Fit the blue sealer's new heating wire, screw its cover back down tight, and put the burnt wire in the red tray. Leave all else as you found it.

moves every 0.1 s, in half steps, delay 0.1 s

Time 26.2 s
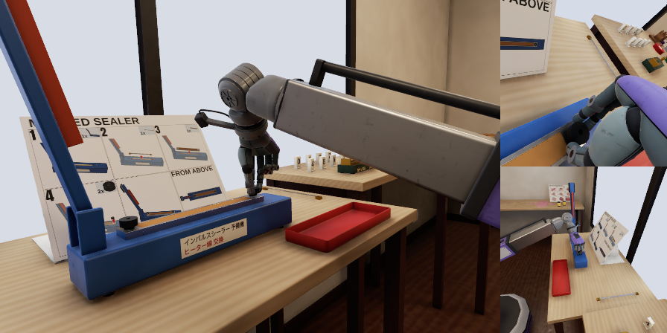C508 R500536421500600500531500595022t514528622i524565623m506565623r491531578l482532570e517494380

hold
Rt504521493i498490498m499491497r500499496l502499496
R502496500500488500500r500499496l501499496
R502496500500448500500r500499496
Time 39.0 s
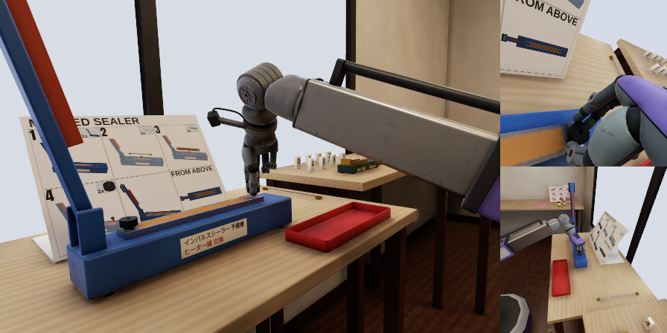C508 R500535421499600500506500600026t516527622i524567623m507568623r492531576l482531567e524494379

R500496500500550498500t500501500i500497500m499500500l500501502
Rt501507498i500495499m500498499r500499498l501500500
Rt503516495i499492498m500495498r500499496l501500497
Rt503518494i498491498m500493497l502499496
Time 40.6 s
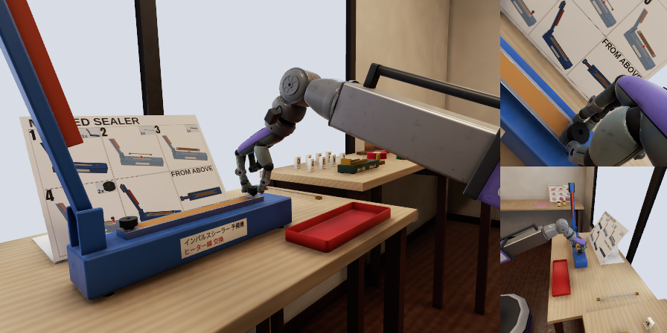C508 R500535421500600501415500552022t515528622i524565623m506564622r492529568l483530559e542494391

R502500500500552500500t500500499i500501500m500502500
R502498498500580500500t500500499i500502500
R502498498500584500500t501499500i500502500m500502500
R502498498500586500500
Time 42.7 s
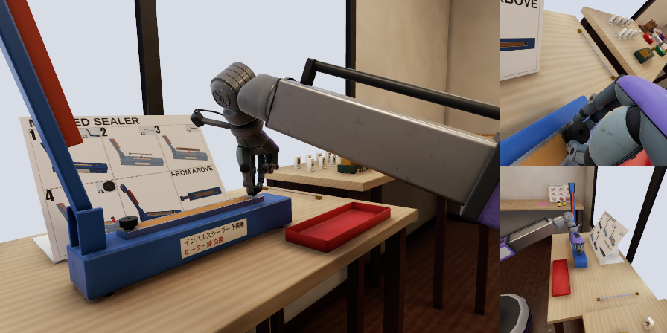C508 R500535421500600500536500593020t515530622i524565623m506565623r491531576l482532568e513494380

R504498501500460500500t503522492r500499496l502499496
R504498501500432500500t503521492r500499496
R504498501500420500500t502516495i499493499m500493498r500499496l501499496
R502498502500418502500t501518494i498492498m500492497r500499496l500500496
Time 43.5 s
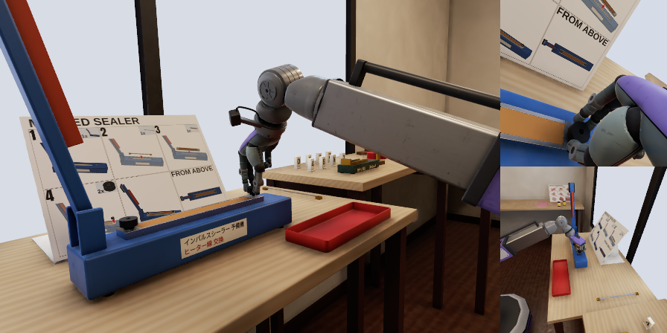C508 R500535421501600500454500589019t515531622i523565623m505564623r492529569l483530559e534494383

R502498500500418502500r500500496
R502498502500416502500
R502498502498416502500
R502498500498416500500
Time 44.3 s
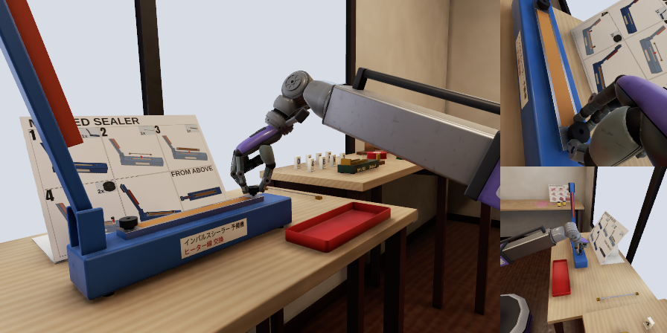C508 R500535421500600501400500491019t515531622i523565623m506564623r492528565l483531556e543494409

hold
R502496500500500500500t500517494i499492498m500492497r500500498
Rt500515495i499493498m500493497
hold
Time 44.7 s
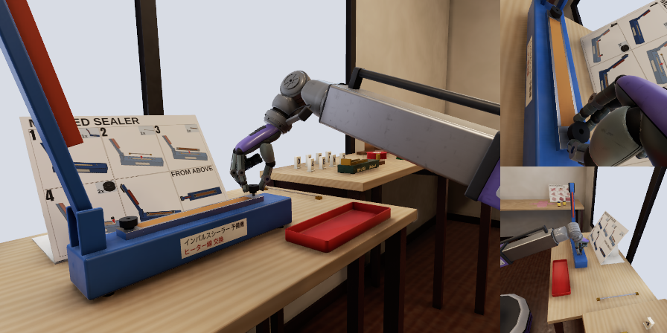C508 R500534421500600500401500485019t515531622i523565623m506564623r492528565l483531556e542493411

R502492500
R502476502500502500500
R501464514500504500500
R505468541500512500500
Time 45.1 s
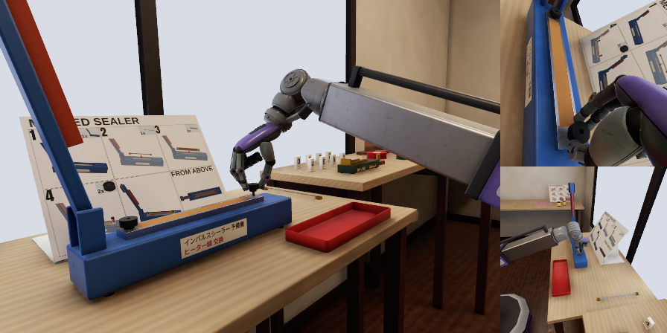C508 R500533421500600500401500485020t514531622i523566622m506565623r492528564l483531556e542491411

R506484566500520500500
R509506585500530500500
R508526589500536500500t501516495i499492499m500491497
R509542583500538500500t501518493i499491498m500490496
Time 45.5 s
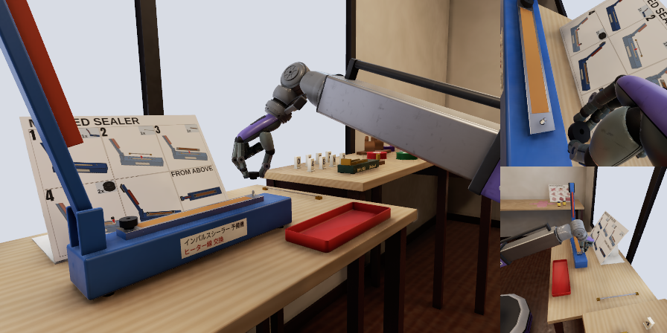C508 R501529434500600500400500499020t514531622i523566622m506565623r492528564l483531556e543488419

R509552575502538500500t502520492i499489498m500489496
R506568566502538500500t502521492
R506578554502536500500
R506578536502528500500
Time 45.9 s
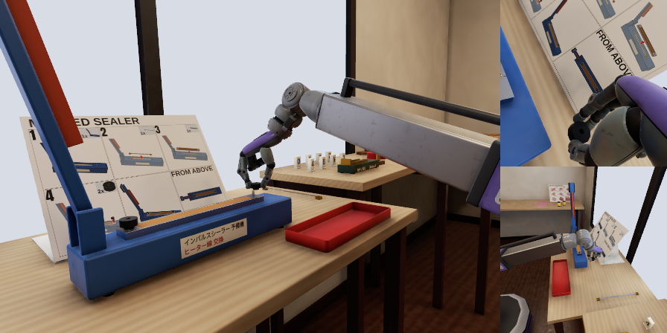C508 R502540450500600499403501526019t514531622i524565623m506565623r492528564l483531556e544498427

R505564517502518500500t502513495i499493498m500492497
R503544507t500503499i500498499m500498499r500500499
R502524500t500499500i500501500m500501500r500500501
R502510498r499500500
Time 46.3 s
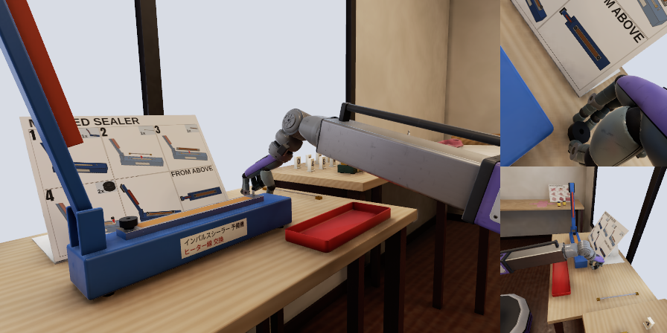C508 R503554455500600500408500539020t514530622i524565623m506565623r492528564l483531556e544510428

Rt501500500i500501500m500501500r500500499
Rt500499500i500501500m500501500r500500499
R500498500t500497500i500504500m500504500
Rt500492500i500508500m500508500r500500503l500499504
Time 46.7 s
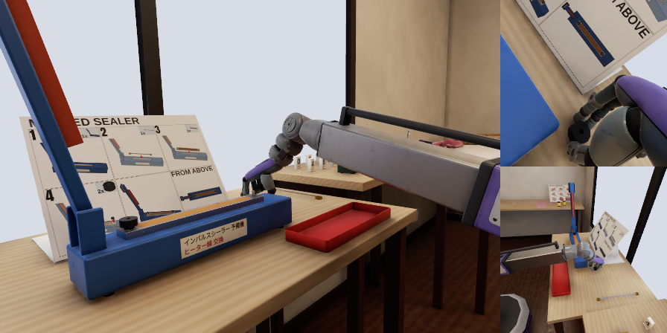C508 R503556455500600500408500539023t514529622i524567623m506567623r492528565l483531557e544511428

Rt501490500i500509500m500509500l500500504
Rt501493500i500506500m500506500r499502509l500500506
R500496498r499501506l500501510
Rt501499500
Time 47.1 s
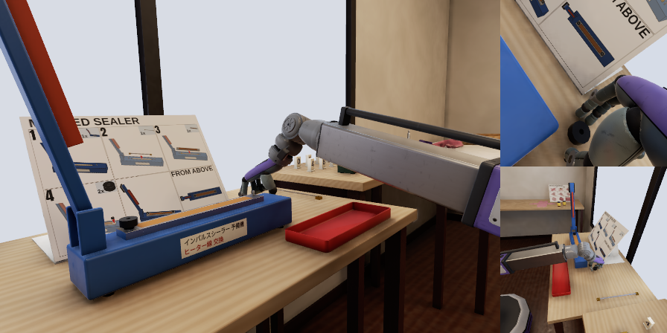C508 R503556455500600500408500539041t514520622i524576623m506576623r492529569l483531560e544511428

Rr500501503
Rr500501503l500501504
hold
R502482498r500501502
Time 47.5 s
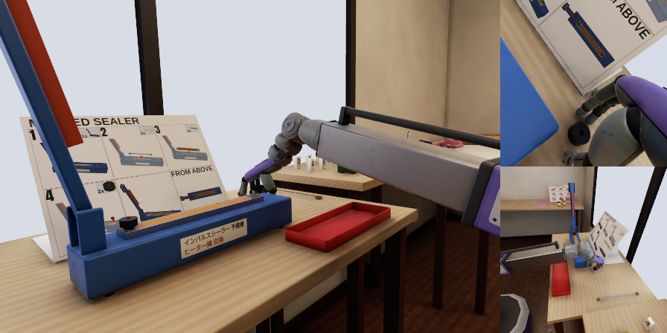C508 R502556455500600500408500539042t515519622i524576623m506576623r491531577l482531569e544511428

R502462498502502502500l500501502
R491450494506504509500
R476446487511504516500
R458450474516506523500
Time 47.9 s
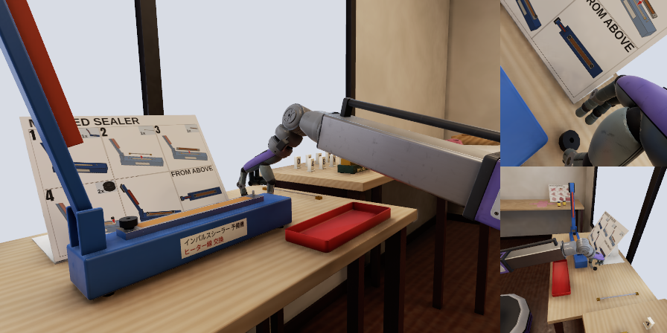C508 R501548455496600503409495541042t515519622i524576623m506576623r491531578l482532570e544507426

R444454463519510530500
R434460451521514532500
R431464445519516532500
R431468435515518531500
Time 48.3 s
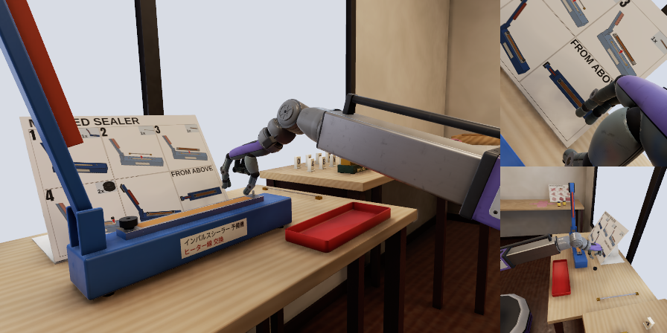C508 R488539447477596517415472545042t515519622i524576623m506576623r491531578l482532570e541505413

R428470428511520530500
R429472420505522527500
R430474414502524523500
R435474409497524516500
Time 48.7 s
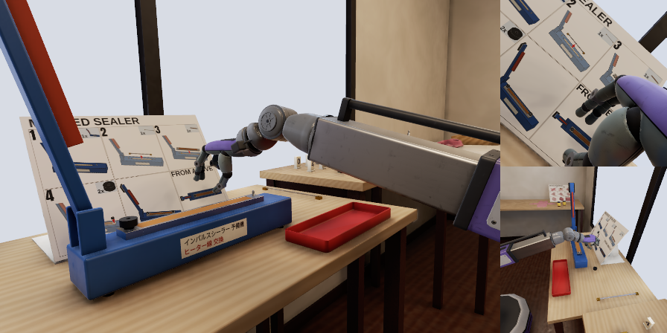C508 R472533432462589528430453555042t515519622i524576623m506576623r491531578l482532570e532508393

R440476406492524511500
R446478405485524503500
R451482400480524496500
R459482399477524490500
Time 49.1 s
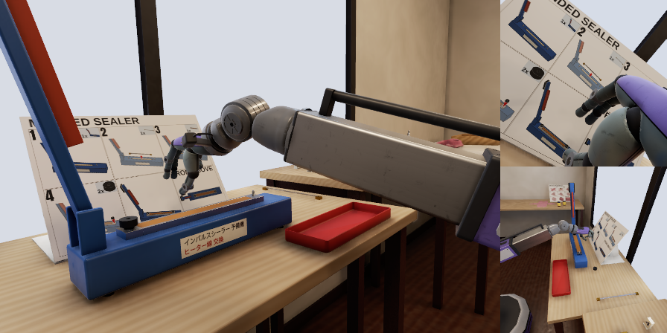C508 R459529413463589528444455569042t515519622i524576623m506576623r491531578l482532570e519506372

R464484398477522484500
R469488403475518479500
R476492406476516475500
R483498412476514473500
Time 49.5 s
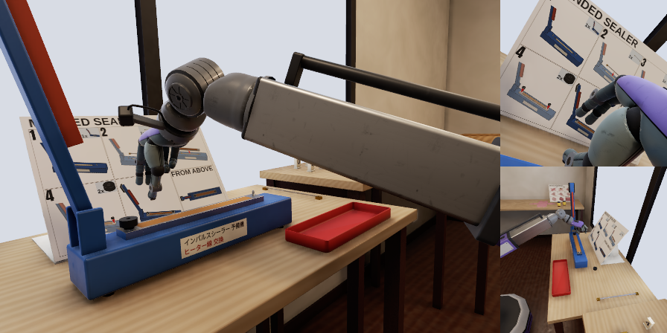C508 R452527391477596517451474583042t515519622i524576623m506576623r491531578l482532570e504496354

R489502415477512471500
R494508432478508474500
R498514453484504479500
R502514476490502488500
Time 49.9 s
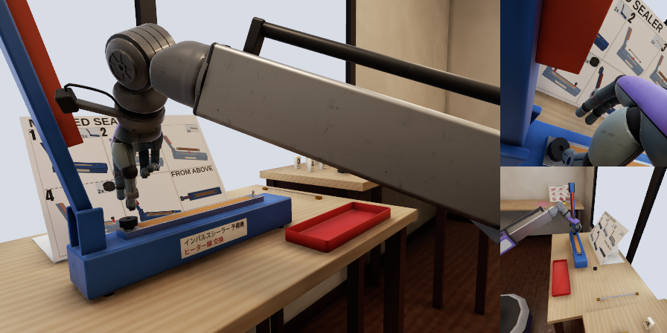C508 R450529375496600504456495589042t515519622i524576623m506576623r491531578l482532570e491489343

R502506490495500495500
hold
hold
hold
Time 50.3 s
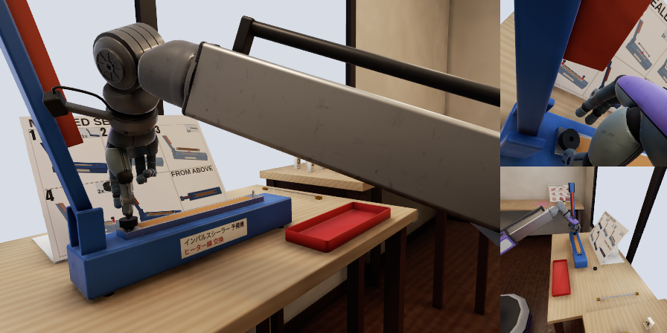C508 R450530372500600500456500590042t515519622i524576623m506576623r491531578l482532570e488489342

hold
R504498501
R506498501
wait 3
R502498500500510500500t500502500i500498500m500498500
